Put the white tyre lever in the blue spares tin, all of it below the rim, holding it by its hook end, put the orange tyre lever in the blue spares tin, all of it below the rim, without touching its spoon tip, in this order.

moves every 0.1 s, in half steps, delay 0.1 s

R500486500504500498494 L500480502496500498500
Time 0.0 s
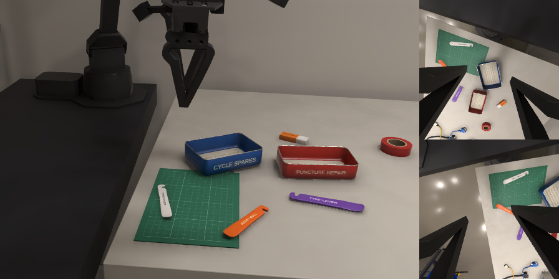C524 R495541374499600498500502600066 L489540433499600502501498600066

R497500512502512498500 L489478519494500496500
R492526529500532496492 L473474546
R486552551498554496500 L455470579492500495500
R477572566498568496491 L441468604
R473578574498576496500 L439474609
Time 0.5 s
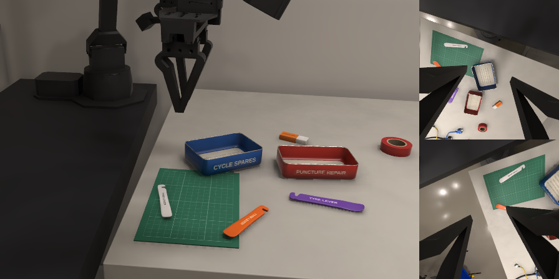C524 R493548380499600497526503597043 L485540442499600502501498600066

R471580576498580494492 L441482600
R473578578498582494500 L455484575
R473576578500582494494 L471484544
R475574578501582492500 L483484521496500498500
R479572578503582490500
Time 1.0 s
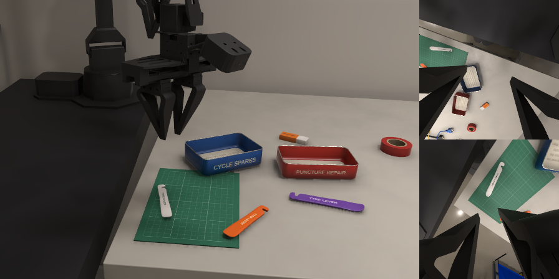C524 R488566394500600494576504565029 L477540455500600501501499600066

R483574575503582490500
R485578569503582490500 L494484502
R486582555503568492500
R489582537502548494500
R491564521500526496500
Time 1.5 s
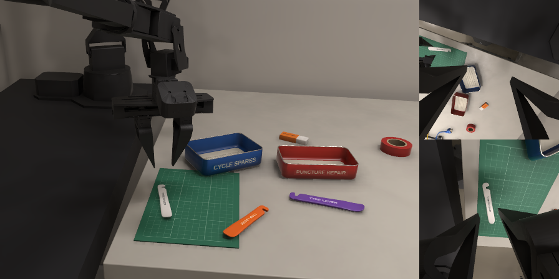C524 R484584405501600493598500518029 L477540456500600501501499600066

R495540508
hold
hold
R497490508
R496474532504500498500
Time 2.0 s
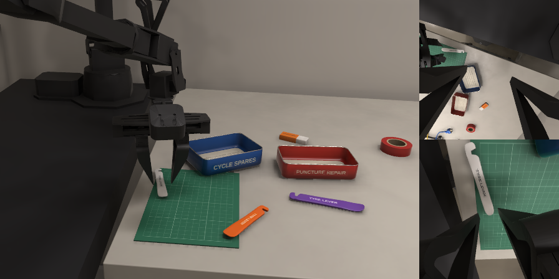C524 R484590405501600492599500513029 L477540456500600501501499600066

R494462563506502498500
R490470587
R486490589
R487502567508500497500
hold
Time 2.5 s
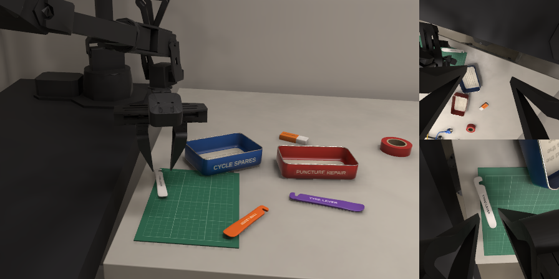C524 R482590416501600492599500512029 L477540456500600501501499600066

hold
R503482516
R503484516
R503496518506498500500
R504510522506496500500
R501518518504496500500
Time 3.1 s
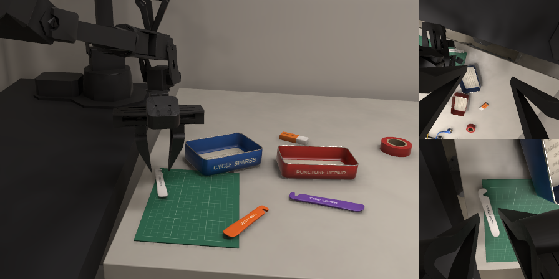C524 R482591418501600493599500512029 L477540456500600501501499600066

R501518512
hold
hold
R498494504502498500500
R498494504502498500471
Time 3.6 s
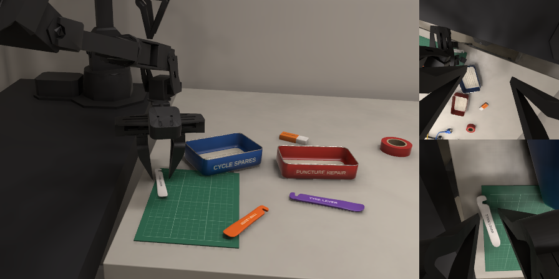C524 R482595419501600493599500513029 L477540456500600501501499600066

hold
hold
R502494504
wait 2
R505446510508484497500
R509404515512468495500
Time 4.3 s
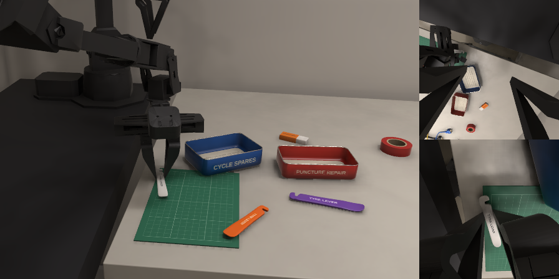C524 R481595419501600493599500515013 L477540456499600501501499600066

R515378519514442493500
R528364524518424493500
R536390526514412493500
R548418527508408495500
R558436530508406493500
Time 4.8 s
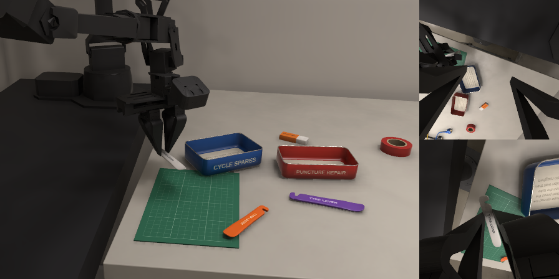C524 R485581422504600497578499563013 L477540456499600501501499600066

R567454533506406494500
R569466535503406492500
R571470537505406490500
R571478537503406490500
R569484535503408490500
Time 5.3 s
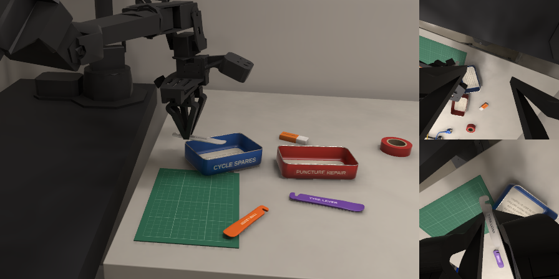C524 R496578428508600501520497598013 L477540456499600501501499600066

R564496532503418490500
R554502526503434490500
R539498519505458492500
hold
hold
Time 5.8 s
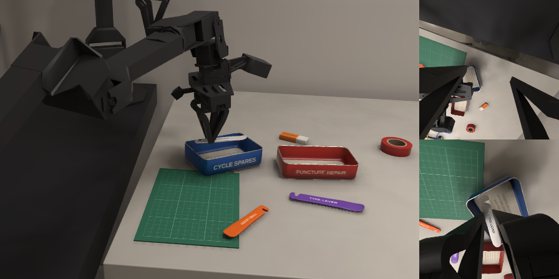C524 R505582432510599504476499597013 L477540456499600502501498600066

hold
R515476511512506499500
R519486517518514501500
R521520517516514503500
R519554511508510503500
